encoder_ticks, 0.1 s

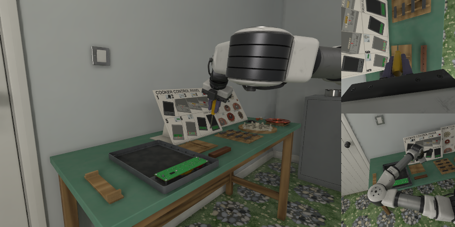R joints -46 91 83 126 92 62 28, 655 -227 187, 20 -52 -83, -90 24 -36, 19. Torso joints 607. Base. Camera 529 595 299, 36 -92 -16, -93 -37 -2
1524,3085,2992,3481,3096,2755,2368,19,607,0,0,2048

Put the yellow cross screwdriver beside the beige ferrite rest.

1552,3069,3016,3533,3256,2725,2073,9,607,0,0,2048
